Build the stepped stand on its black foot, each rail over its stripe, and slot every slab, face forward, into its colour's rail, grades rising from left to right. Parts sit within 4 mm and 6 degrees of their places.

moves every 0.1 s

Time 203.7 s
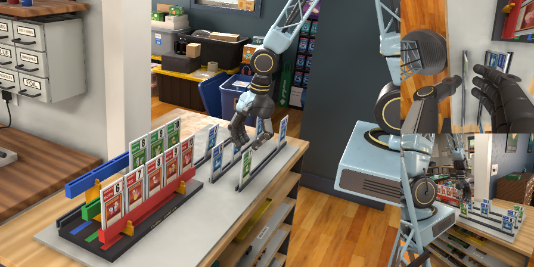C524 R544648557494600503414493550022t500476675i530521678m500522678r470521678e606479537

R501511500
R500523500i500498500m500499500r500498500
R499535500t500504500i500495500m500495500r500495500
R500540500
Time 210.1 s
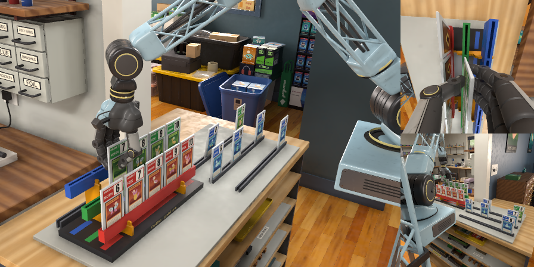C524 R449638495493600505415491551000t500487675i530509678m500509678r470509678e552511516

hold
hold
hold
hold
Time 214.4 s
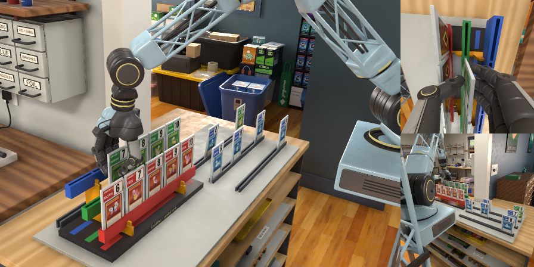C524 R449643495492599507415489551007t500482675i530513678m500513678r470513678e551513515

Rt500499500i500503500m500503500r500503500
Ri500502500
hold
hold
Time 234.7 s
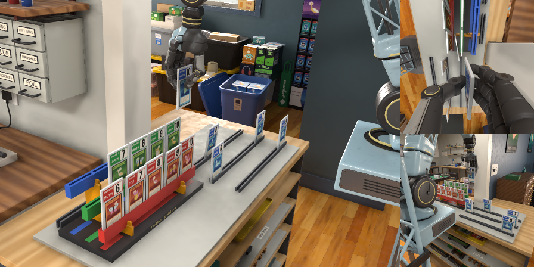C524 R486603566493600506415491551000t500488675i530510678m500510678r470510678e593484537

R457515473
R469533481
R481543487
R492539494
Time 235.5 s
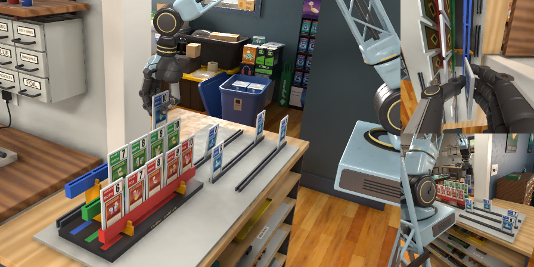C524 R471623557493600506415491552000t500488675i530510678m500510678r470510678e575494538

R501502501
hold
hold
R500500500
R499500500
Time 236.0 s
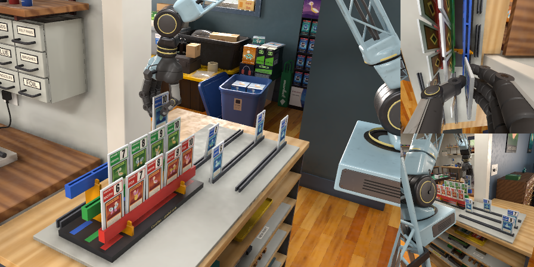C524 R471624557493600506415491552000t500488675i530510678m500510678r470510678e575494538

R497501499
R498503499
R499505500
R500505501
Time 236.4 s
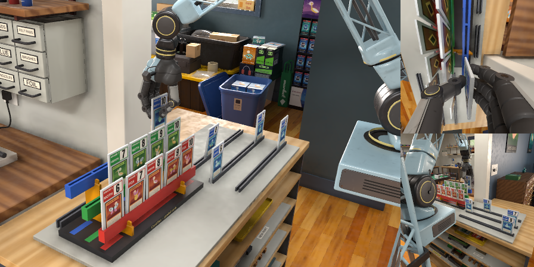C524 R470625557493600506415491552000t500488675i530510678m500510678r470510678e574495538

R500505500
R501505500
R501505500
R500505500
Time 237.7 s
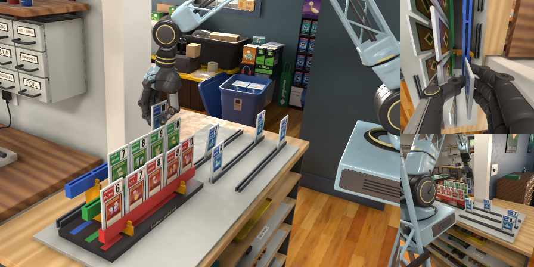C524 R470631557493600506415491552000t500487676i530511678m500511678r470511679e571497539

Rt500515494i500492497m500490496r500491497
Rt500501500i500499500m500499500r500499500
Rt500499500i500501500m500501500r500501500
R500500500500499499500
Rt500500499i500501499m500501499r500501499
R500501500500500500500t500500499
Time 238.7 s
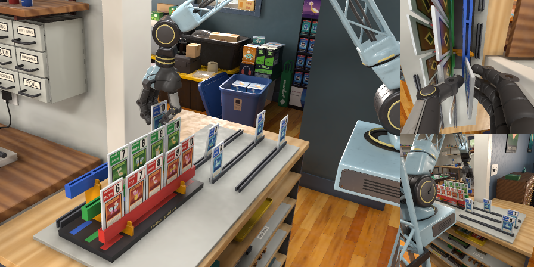C524 R470631557493600506414491551015t500480675i530518678m500518678r470518678e571497539

hold
Rt500501500
hold
hold
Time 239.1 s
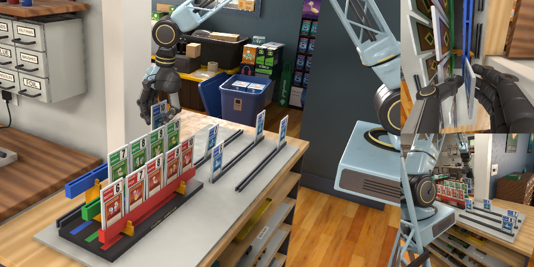C524 R470631557493600506414491551014t500480675i530518678m500518678r470518678e571497539

hold
hold
hold
hold
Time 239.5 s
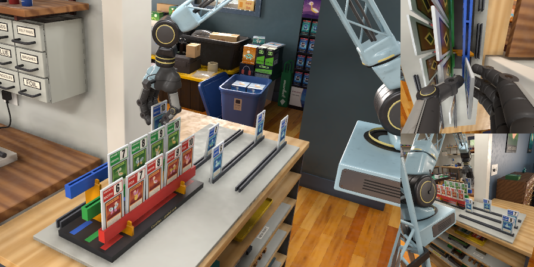C524 R470631557493600506414491551014t500481675i530518678m500518678r470518678e571497539

hold
R500498500t500499500i500501500m500501500
R500489500t500496500i500504500m500504500r500504500
R501476500
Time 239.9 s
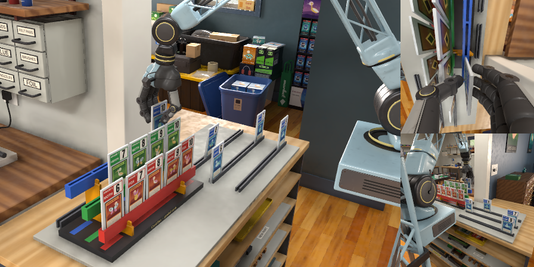C524 R470628557493600506414491551018t500479675i530520678m500520678r470520678e572496538

R501459500r500503500
R504447502
R514447510
R528456519
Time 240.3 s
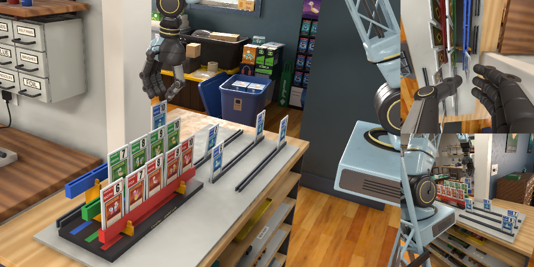C524 R474607560493600506415491551022t500477675i530522678m500522678r470522678e581490537

R542471529
R551484535
R556495539
R557502540
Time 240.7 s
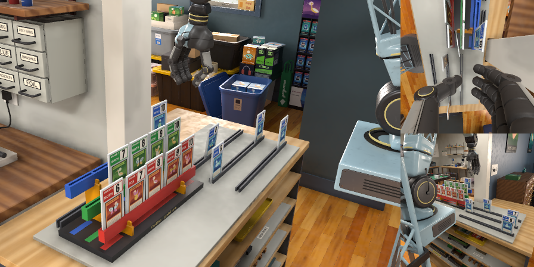C524 R496601574492600506415490551022t500477675i530522678m500522678r470522678e599482537

R557507539
R556509539
R556511539500499498500
R556512539
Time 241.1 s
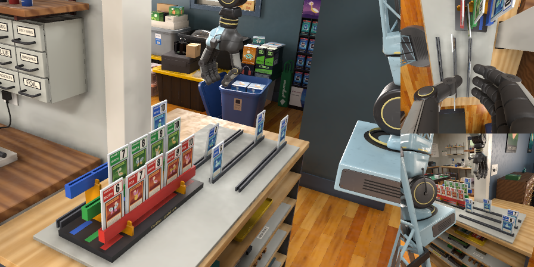C524 R521605590493600505414492550022t500477675i530522678m500522678r470522678e612478538

R556513539499500499500
R557512539
R556513539500500499500
R555514539
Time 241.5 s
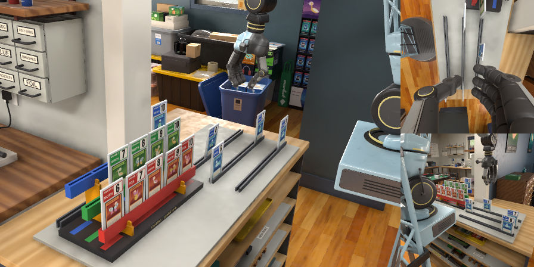C524 R545611606493600504414492550022t500477675i530522678m500522678r470522678e620476538

R555516538
R555518538
R554522538500500499500
R552526537
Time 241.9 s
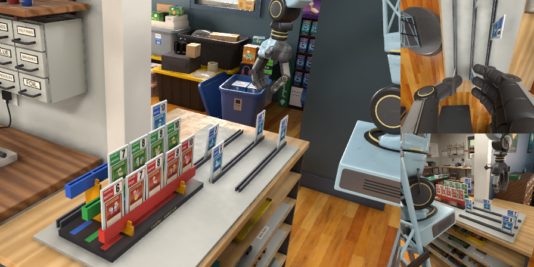C524 R568619621493600503414493550022t500477675i530522678m500522678r470522678e623476543

R549532535
R546537532
R537544526
R527547519e490514540
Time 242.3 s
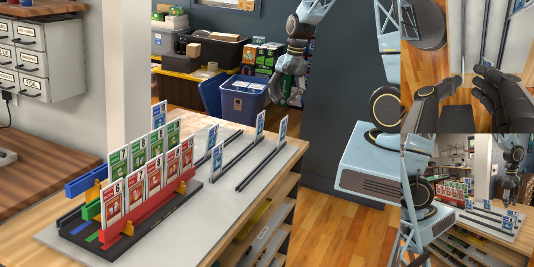C524 R587636633494600503414493550022t500477675i530522678m500522678r470522678e621480556

R515540510
R506529503
R500516500
R499507500
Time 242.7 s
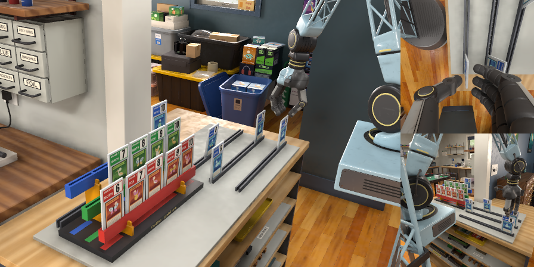C524 R589647635494600503414493550022t500477675i530522678m500522678r470522678e618484567

R499502500
hold
hold
hold
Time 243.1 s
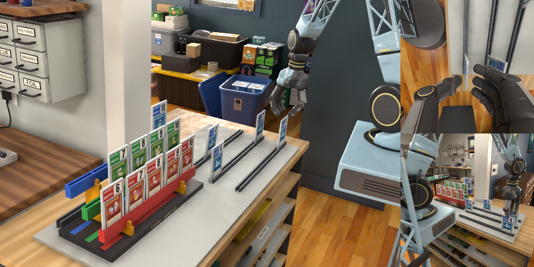C524 R589647635494600503414493550022t500477675i530522678m500522678r470522678e617484567

R500510500
R499522500t500501500i500498500m500499500r500499500
R499536500t500504500i500495500m500496500r500495500
R500541501
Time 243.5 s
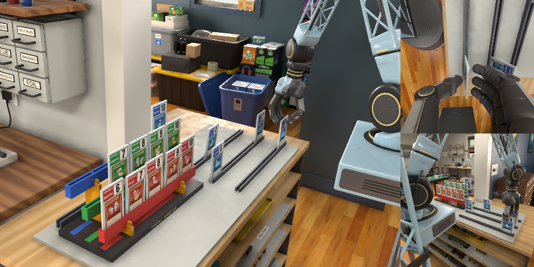C524 R589658635494600503414493550018t500478675i530519678m500520678r470519678e614488574

R501536500t500501500i500499500m500499500r500499500
R500525500t500506498i500496499m500497499r500497499
R500512499t500500501i500498500m500499500r500499500
Rt500503501i500495500m500496500r500496500
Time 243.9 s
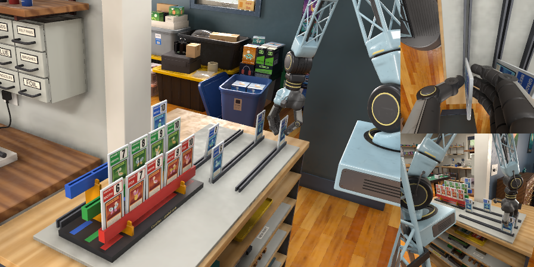C524 R589667635494600503414493550012t500482675i530516678m500518677r470517678e612494584

Rt500503501i500495500r500496500
Rt500505500i500495500m500496500r500496500
Rt500505500i500495500m500496500r500496500
Rt500505500i500495500m500496500r500496500
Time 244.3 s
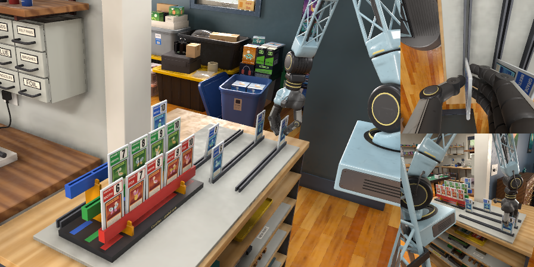C524 R589667635494600503414493550005t500485676i530511679m500513678r470512678e612494583

Rt500499500i500500499m500496500r500495500
Rt500499499i500500499m500496500r500501500
Rt500503499i500498499m500499500r500499500
Rt500516494i500491497m500496498r500494497
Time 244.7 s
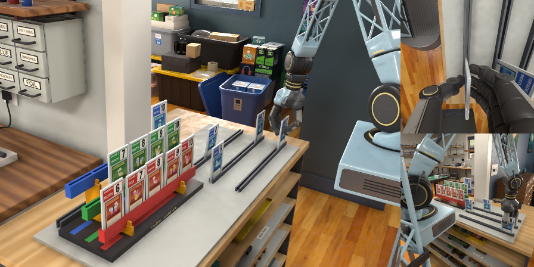C524 R589667635494600503414493550003t500484676i530510678m500511678r470512678e612494583

Rt500526487i500486494m500490495r500487494
Rt500531483i500483492m500485493r500483492
hold
Rt500529484i500483492
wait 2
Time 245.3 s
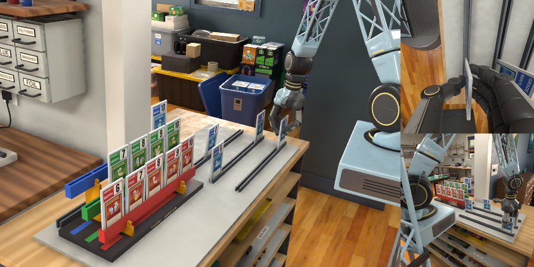C524 R589667635494600503414493550000t500487675i530510678m500510677r470511678e612494583

R500488500
R499475499
R493458493
R484448487
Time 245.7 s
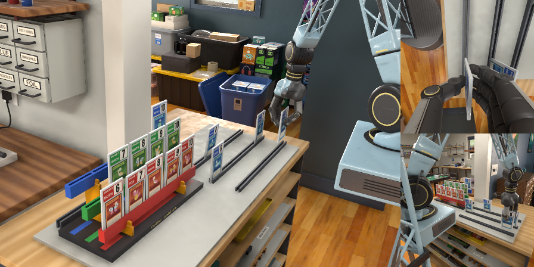C524 R587655633494600504414493550000t500487675i530510678m500510677r470511678e614489575

R473445479
R465449472
R458455467
R454459464
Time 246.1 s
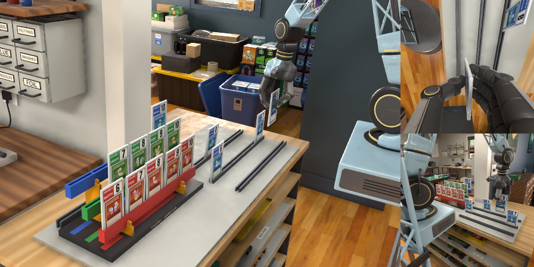C524 R574636623494600504414493550000t500487675i530510678m500510677r470511678e617480554

R451463462
R450467462
R450471461
R449472460
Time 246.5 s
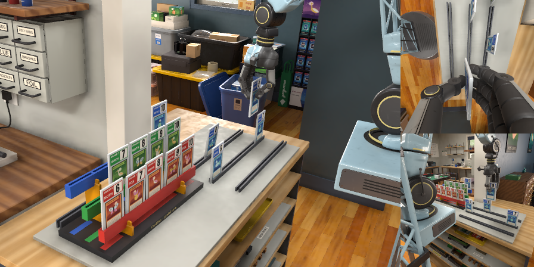C524 R550620606495600504414493550000t500487675i530510678m500510677r470511678e619477542

R449474460500500501500
R447474460
R448475459
R448475459
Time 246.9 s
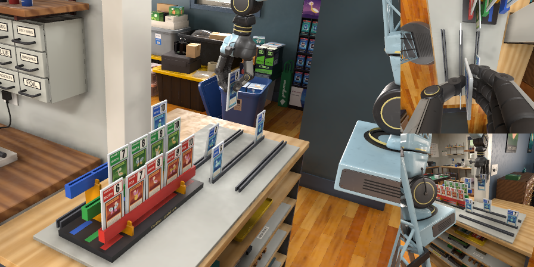C524 R527609589494600505414492550000t500487675i530510678m500510677r470511678e616476536

R448475459
R448475460
R448476460
R448475460500500501500
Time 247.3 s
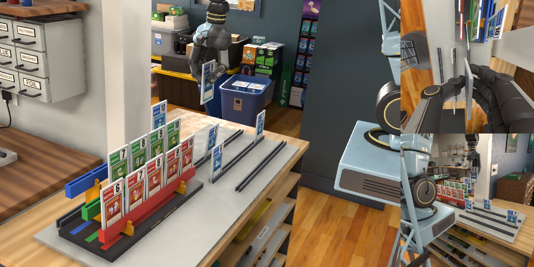C524 R505598573494600505414492550000t500487675i530510678m500510677r470511678e609478534

R448475460
R448475459t500528485i500482492m500485493
R448476459
R447478459
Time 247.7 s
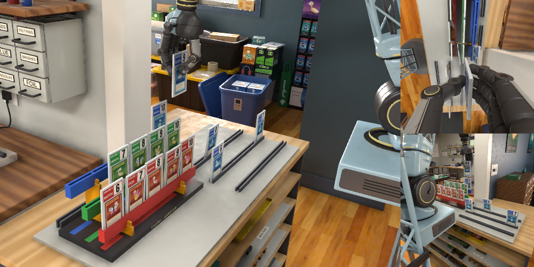C524 R482588556494600506414492551000t500487675i530509678m500510677r470511678e597482533

R447482459500501501500
R449489461
R458504468
R470521477
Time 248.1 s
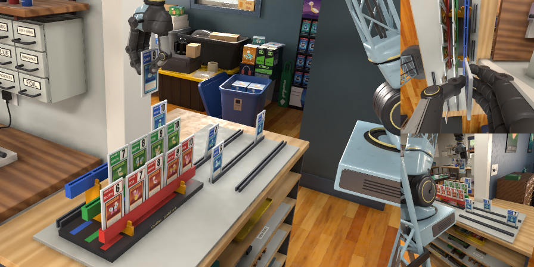C524 R462586541494600506415492551000t500487675i530509678m500510677r470511678e581489530

R484542488
R495557497
R501564501
R502561502
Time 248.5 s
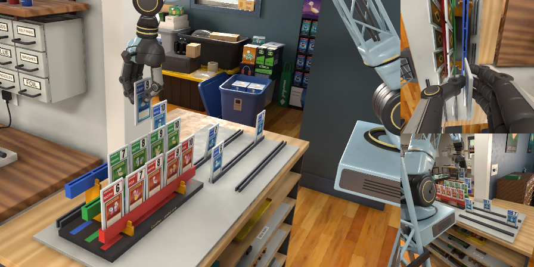C524 R459610539494600506415492551000t500487675i530509678m500510677r470511678e572495530

R501547501
R501532500
R501518500
R501510501
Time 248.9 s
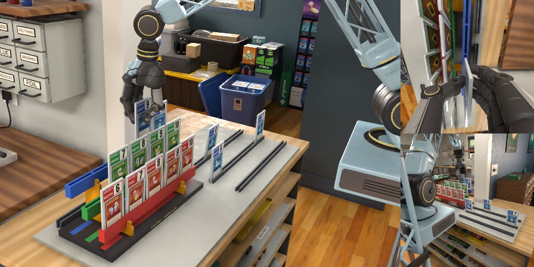C524 R459623539493600506415491551000t500487675i530509678m500510677r470511678e567498531

R500504501
hold
R501500500
hold
hold
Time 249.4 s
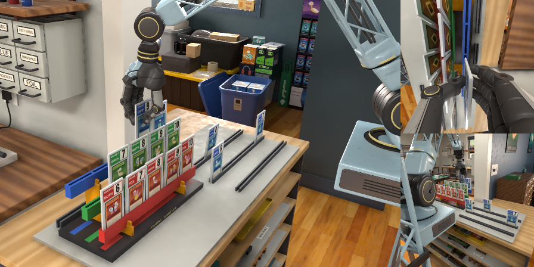C524 R459623539493600506415491551000t500487675i530509678m500510677r470511678e567499531

hold
R499500499
R499501497499501499500
R499502497499502499500
R499504499
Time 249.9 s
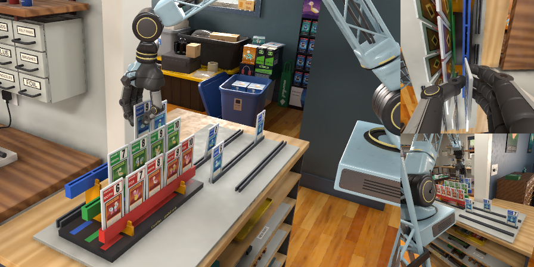C524 R459624538494600505415492553000t500487675i530509678m500510677r470511678e566499531

R500505500
R500505500t500527485i500481491
R500505500
R500505500
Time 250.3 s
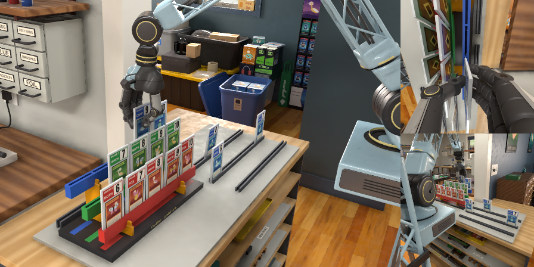C524 R459626538494600505415492553000t500487675i530509678m500510677r470511678e565500531

R501506500
R501505500
R500505500
R500505500
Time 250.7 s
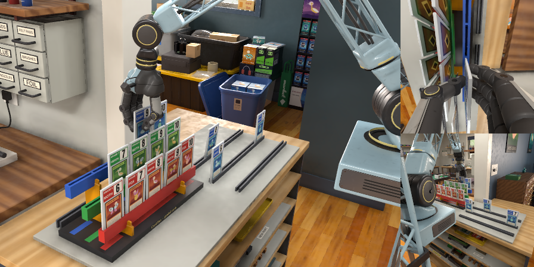C524 R459629538494600505415492553000t500487675i530509678m500510677r470511678e564501531

R500505500
R500505500
R500504501
hold
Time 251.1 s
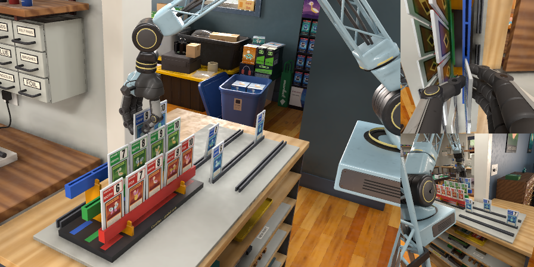C524 R459631538494600505415492553000t500487675i530509678m500510677r470511678e563501531

R501500500
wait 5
R500501500
hold
hold
Rt500521490i500485494m500488495r500487495
Rt500507497i500495498m500496498r500496498
Rt500499500i500501500m500501500r500501500
hold
Rm500501500
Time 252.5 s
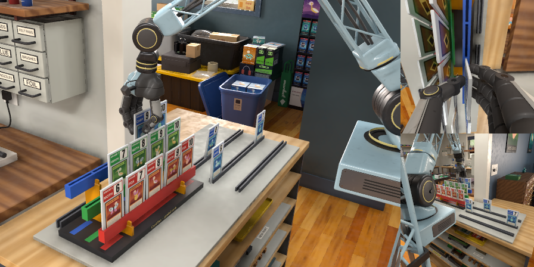C524 R459631538494600505415492553004t500485676i530511678m500512678r470513678e563501531

Rt500499500i500501500r500501500
Rt500497500i500503500m500503500r500503500
Rt500495500i500507500m500505500r500505500
Rt500495500i500506500m500505500
Rt500497500i500504500m500503500
